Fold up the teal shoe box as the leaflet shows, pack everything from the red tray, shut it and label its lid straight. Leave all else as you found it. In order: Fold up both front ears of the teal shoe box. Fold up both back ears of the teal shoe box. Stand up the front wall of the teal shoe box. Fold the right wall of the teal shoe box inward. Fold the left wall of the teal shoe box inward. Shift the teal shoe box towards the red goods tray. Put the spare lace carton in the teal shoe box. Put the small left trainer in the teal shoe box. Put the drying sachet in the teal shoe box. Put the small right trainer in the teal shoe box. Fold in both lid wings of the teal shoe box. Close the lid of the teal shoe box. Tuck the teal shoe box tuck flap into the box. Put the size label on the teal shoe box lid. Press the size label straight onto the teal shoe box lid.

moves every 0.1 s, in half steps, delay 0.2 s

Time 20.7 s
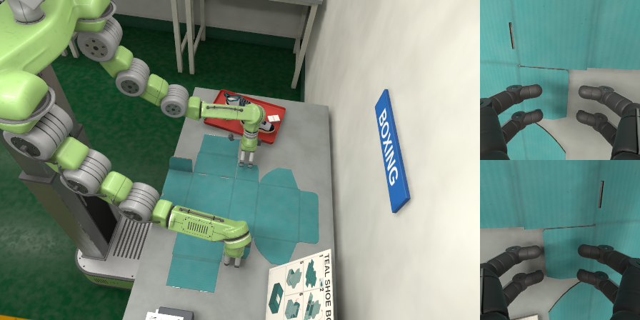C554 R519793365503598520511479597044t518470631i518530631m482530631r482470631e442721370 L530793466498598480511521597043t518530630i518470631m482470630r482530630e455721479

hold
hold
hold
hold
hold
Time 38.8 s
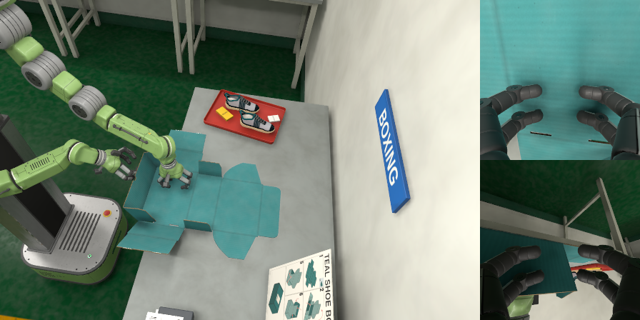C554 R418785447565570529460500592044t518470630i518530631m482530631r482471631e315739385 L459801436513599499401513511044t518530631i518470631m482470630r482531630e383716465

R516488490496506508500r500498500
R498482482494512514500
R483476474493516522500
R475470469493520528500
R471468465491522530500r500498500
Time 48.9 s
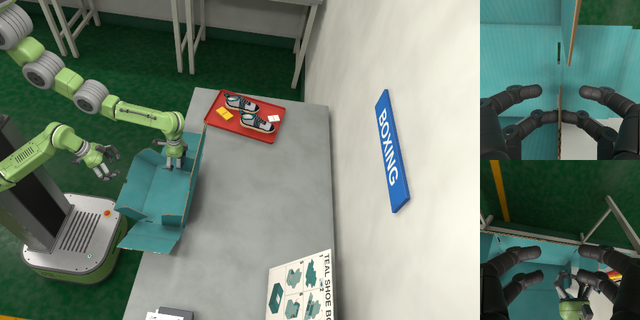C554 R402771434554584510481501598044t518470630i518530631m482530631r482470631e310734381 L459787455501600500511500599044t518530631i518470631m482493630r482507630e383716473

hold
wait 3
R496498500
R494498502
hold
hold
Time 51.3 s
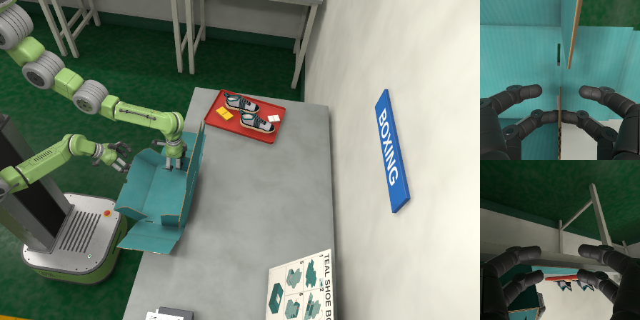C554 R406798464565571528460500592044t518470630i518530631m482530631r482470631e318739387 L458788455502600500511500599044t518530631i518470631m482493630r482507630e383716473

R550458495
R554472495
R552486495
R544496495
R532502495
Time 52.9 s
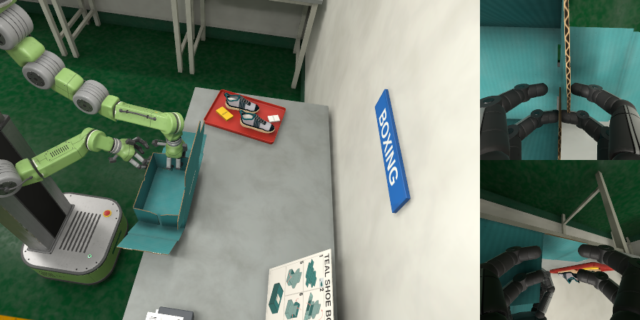C554 R426787462565570528460500592044t518470630i518530631m482530631r482471631e327737395 L458788455502600500511500599026t518519639i518478635m482493630r482507630e383716473

Li500511498
Rr500498500 Lt500494498i500511497
hold
Rr500498500 Lt500494496
Lt500492494
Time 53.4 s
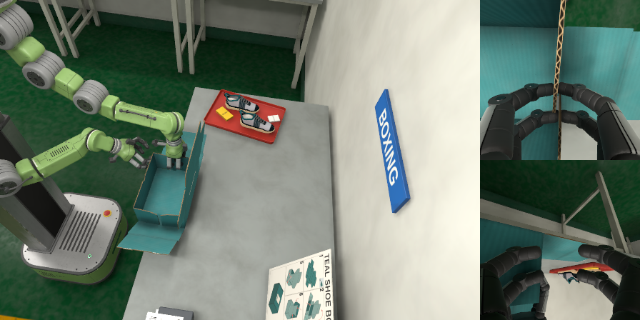C554 R426787463565570528460500592044t518470630i518530631m482530631r482470631e327737395 L458788455502600500511500599000t518502639i518488636m482493630r482507630e383716473

Lt500491493
Lt500490493
L498502500t500489492
R498498498 Lt500487491
R492488490500502500500 L498504500
R483476478500506500500 L498506500
R471458461500510500500r500501500
R465442445500514500500 L498508498
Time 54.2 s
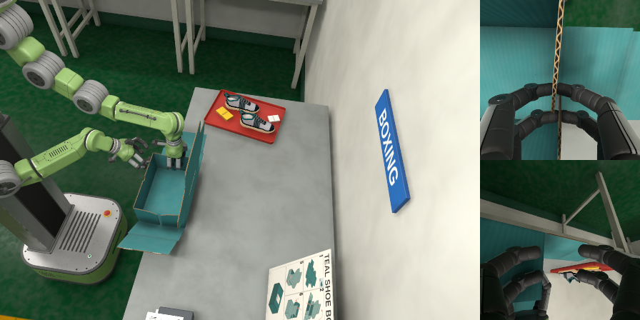C554 R425786461565571527461500592044t518470630i518530631m482530631r482469631e326737394 L458788455502600500512500599000t518500638i518487636m482493630r482507630e383716473

R478438429500516504500
R498442418498518508500
R520448411496518512500
R534452407496518514500
R539456403496516516500
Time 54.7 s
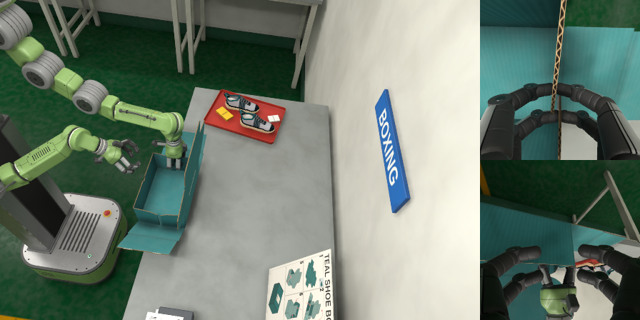C554 R421770441565574517475499597044t518470630i518530631m482530631r482470631e318735387 L458788455502600500512500599000t518500638i518486636m482493630r482507630e383716473

R541456403496518516500
R541454403496518514500
R539456403496518516500
R537464399496518516500
R537472397496516516500
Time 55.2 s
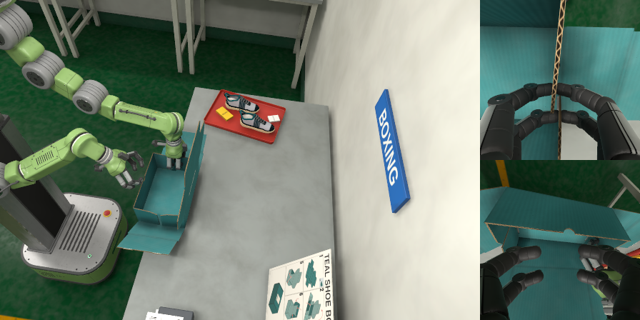C554 R431759415556583506490499599044t518470630i518530631m482530631r482470631e327732390 L458788455502600500512500599000t518500638i518486636m482493630r482507630e383716473

R535480395498516518500
R533484393498516518500e566482488
R533488393500516518500e568480480
R531490393500514518500e567478476
R523492393498512516500
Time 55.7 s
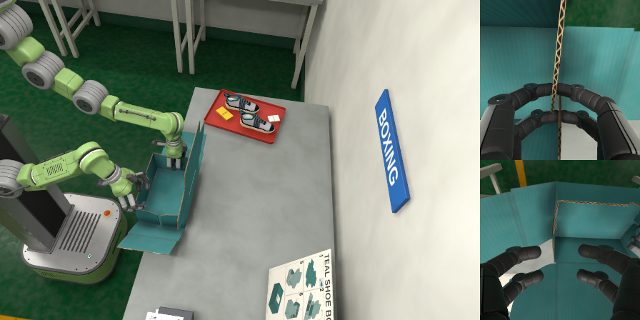C554 R439755390544590499503499600044t518470630i518530631m482530631r482470631e339728389 L458788455502600500511500599000t518500638i518486636m482493630r482507630e383717473

R513498392498510512500
R503502392498506508500
R495508390500502506500
R491512390500500504500
R489512390498500504500
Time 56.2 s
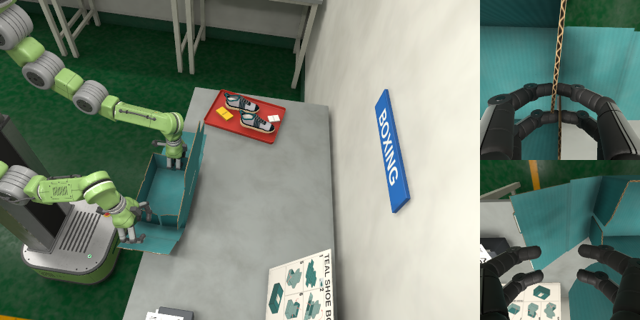C554 R443754361532595497511500599044t518470630i518530631m482530631r482470631e352723381 L458788455502600500511500599000t518500638i518486636m482493630r482507630e383717473

R489512394498500504500
R489510402498500504500
R492510426500502504500
R495506452
R497502478
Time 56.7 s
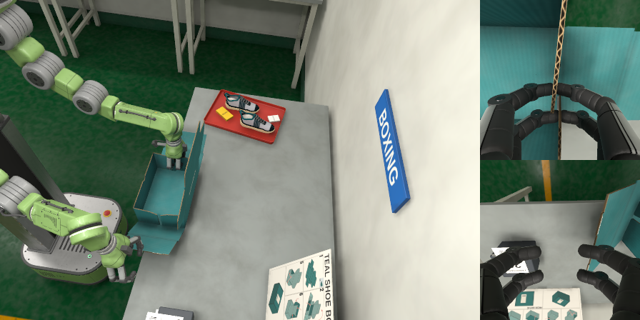C554 R441758333529596497511500599044t518470630i518530631m482530631r482470631e357720370 L458788455502600500511500599000t518500638i518486636m482493630r482507630e383717473

R498498496498500500500
hold
hold
hold
hold
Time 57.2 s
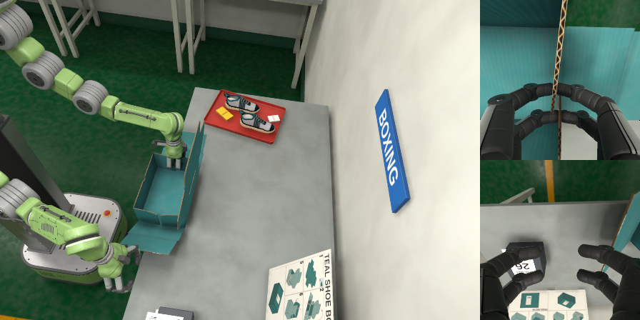C554 R440758329528596497511500599044t518470630i518530631m482530631r482470631e358719367 L458788455502600500511500599000t518500638i518486636m482493630r482507630e383717473

hold
R502498504
hold
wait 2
R498514500
R498532496
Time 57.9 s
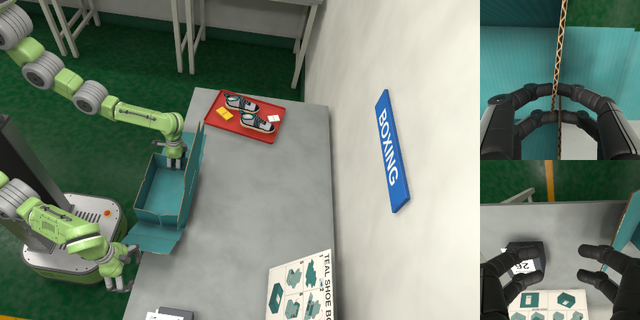C554 R441758329528596497511500599044t518470630i518530631m482530631r482470631e358719367 L458788455502600500511500599000t518500638i518486636m482493630r482507630e383717473

R496558494
R496578492
R496596490
R496594492
R498564516
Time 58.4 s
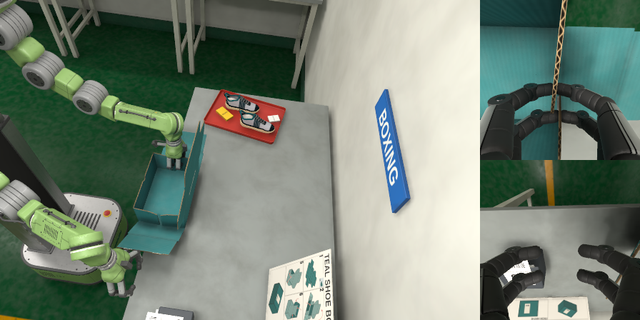C554 R440772328528596498511499599044t518470630i518530631m482530631r482470631e356723367 L458788455502600500511500599000t518500638i518486636m482493630r482507630e383717473

R503524544
R508488564498502502500
R510466572500500506500
R512456572500500512500
R514450570502500516500
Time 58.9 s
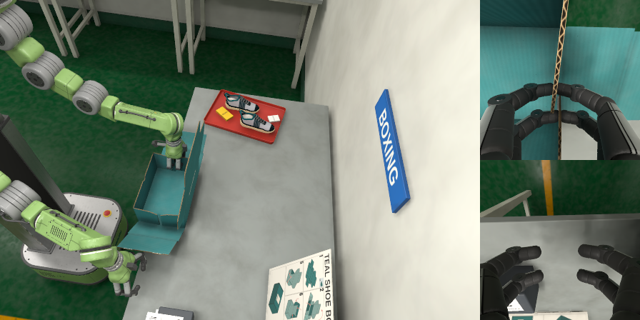C554 R441781336526596497512500599044t518470630i518530631m482530631r482470631e355725372 L458788455502600500511500599000t518500638i518486636m482493630r482507630e383717473

R514452570503500520500
R514456572503500520500
R514462576505500520500
R514468578505500520500e543468521
R512474578502500516500e541474523
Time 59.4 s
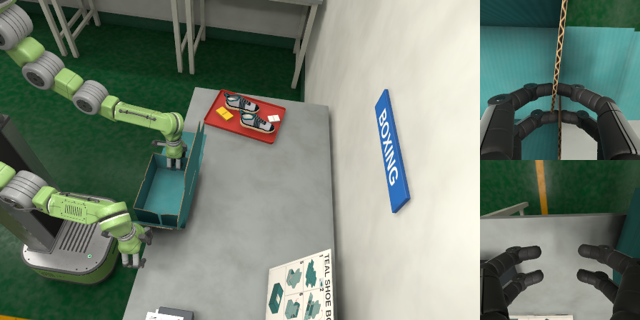C554 R443771353514599498512501599044t518470630i518530631m482530631r482470631e361720376 L458788455502600500511500599000t518500638i518486636m482493630r482507630e383717473

R512480580502500514500e533478525
R510488578
R510498576
R508514572
R508526568
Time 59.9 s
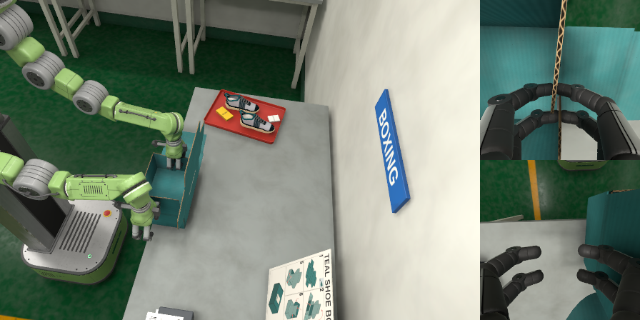C554 R446765373501600499512500599044t518470630i518530631m482530631r482470631e370714382 L458788455502600500511500599000t518500638i518486636m482493630r482507630e382717473

R506542562
R505552556i500502500
R503562542
R503570530i500503501m500503501
R500578516i500504501
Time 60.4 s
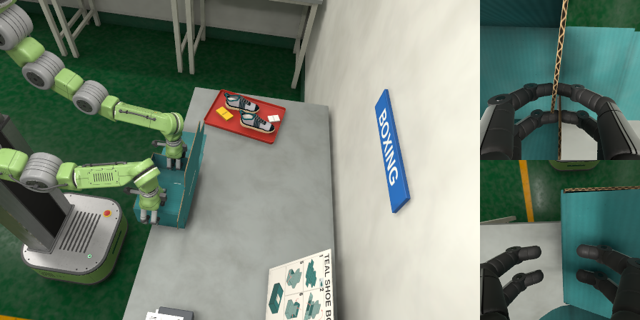C554 R448774391501600500512500599042t518470630i518527630m482528630r482470631e371715390 L458788455502600500511500599000t518500638i518486636m482493630r482507630e383717473

R498576506
R496562498i500502501
R498544496
R500522496
R498508498
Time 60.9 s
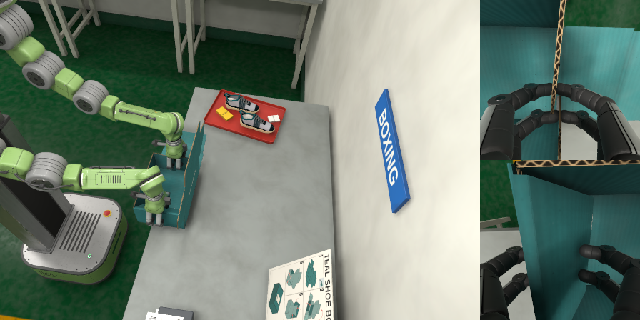C554 R449790395500600500512500599046t518470630i518531630m482532631r482470631e372718391 L458788455502600500512500599000t518500638i518486636m482493630r482507630e382717473

Ri500499500m500499500
Rm500498500
Rt500503500i500501500m500500501r500503499
R498502494t500506500m500501500r500505500
R498504490i500501500r500505500
R498506488r500505500
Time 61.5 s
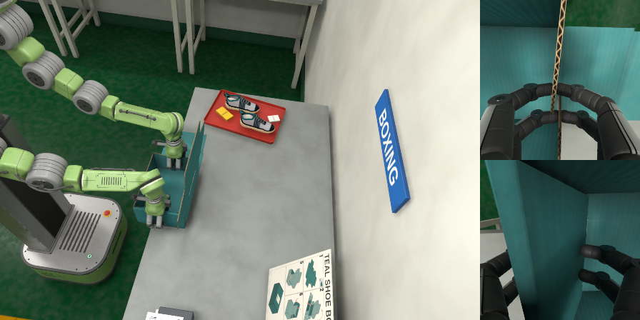C554 R449793394501600500512500599046t518471630i518532631m482532631r482470631e372719391 L458788455502600500511500599000t518500638i518486636m482493630r482507630e382717473

R498506488t500502500i500499500m500499500r500505500
R498504488r500505500
R498504488r500505500
R498504488r500505500
R498504490t500501500r500505500
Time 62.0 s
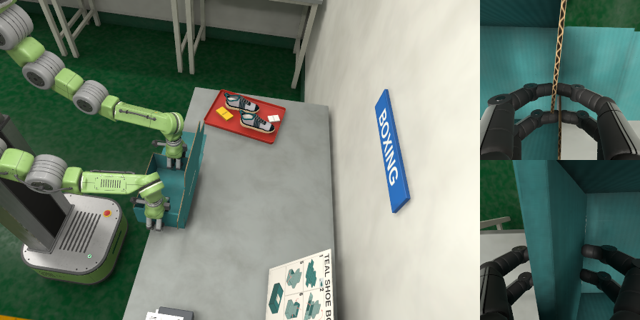C554 R448794392501600500512500599041t518476630i518533631m482533631r482478631e372719390 L458788455502600500511500599000t518500638i518486636m482493630r482507630e383717473

Rr500505500
Rr500505500
Rt500501500r500505500
Rt500499500r500505500
Rt500496500r500505500
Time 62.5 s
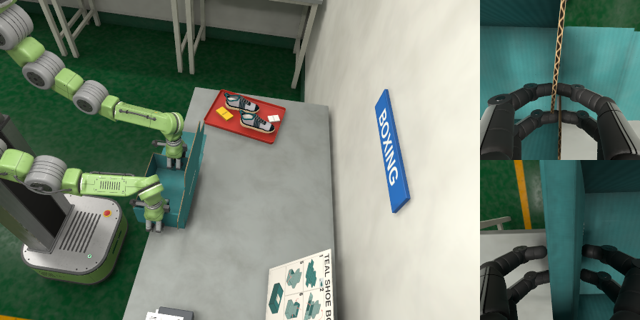C554 R448795390501600500512500599040t518478630i518533631m482533631r482485631e372719389 L458788455502600500511500599000t518500638i518486636m482493630r482507630e383717473

Rr500505500
Rr500505500
R498502498t500501499i500496499m500496499r500502498
R498508498t500509497i500485496m500485496r500511493
R496512498t500515493i500474489m500474489r500520485
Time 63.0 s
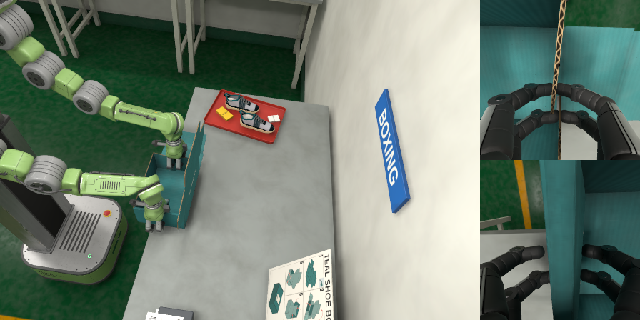C554 R448795390501600500512500599044t518474630i518533631m482534631r482491631e371719389 L458788455502600500512500599000t518500638i518486636m482493630r482507630e383717473

R496516498t500519491i500468484m500468484r500526479
R494520498t500512494
R494518500500498502500t500505499i500477488m500477488
R496510502t500504501i500483492m500482492r500525485 L498506500
hold
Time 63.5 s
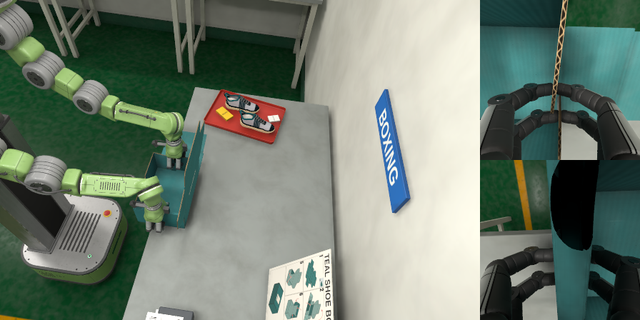C554 R448796390501600500513500599008t518493622i518516624m482517625r482495626e371719389 L458788455502600500512500599000t518500638i518486636m482493630r482508630e383717473

hold
Rt500503498i500482491m500482490r500526483
R496514502t500502499i500486493m500486492r500520487
R496518502t500501500i500495498m500495498r500508497
R494522502t500499500i500500501m500500501r500501500
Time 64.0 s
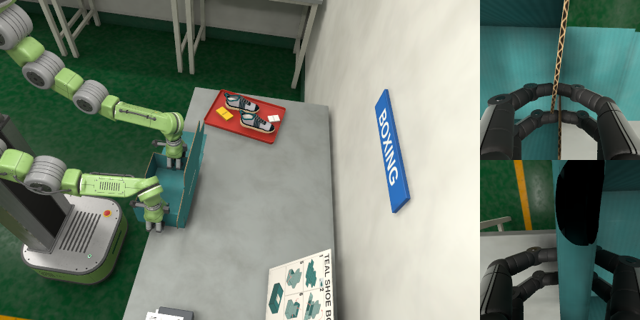C554 R448796390501600500513500599006t518494624i518516626m482516626r482495627e371719389 L458788455502600500511500599000t518500638i518486636m482493630r482507630e383717473

R492526502i500501500m500501500r500500501
R492526502i500501500m500500501
R490530502r500501500
R490532502i500499500m500499500
R488532502
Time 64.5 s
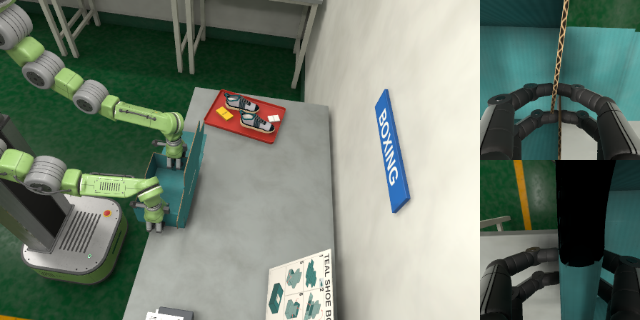C554 R448797390502600500512500599008t518493624i518517626m482517627r482494628e372719389 L458788455502600500511500599000t518500638i518486636m482493630r482507630e383716473

hold
Rm500499499
Ri500499500r500502499
Rt500496507i500505505m500504504r500497503 Lt500500502i500508498m500508496r500492496
R490532502t500497505i500499502m500498502r500502500 Lt500500501i500503500m500503499r500497499
R490530502t500504500i500488496m500487496r500513493 Lt500500499i500499500m500499500r500501500
R492526502t500514491i500475485m500475485r500523483 Lt500500498i500498500
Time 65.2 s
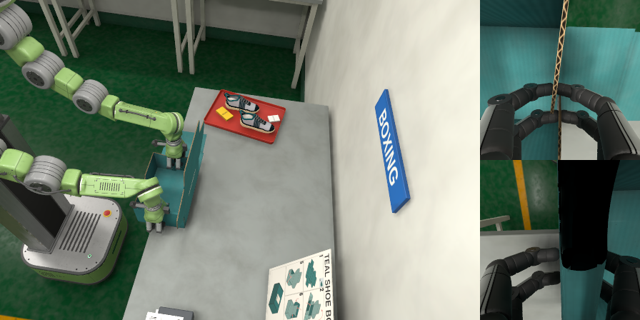C554 R448797390502600500511499599012t518491627i518519628m482518628r482493629e372719389 L458788455502600500511500599000t518501639i518487636m482493630r482507630e383716473

Rt500515489i500476484m500475483r500524480 Lt500501499i500498500m500498500r500502500
R494522500t500512492i500477485r500524481 Lt500502499i500498499m500497500r500502500
R496520500 Lt500508499i500496498m500494500r500506500
Lt500515496i500494496m500489500r500511500
R498518500 L502496498t500518496i500491496m500485500r500515500
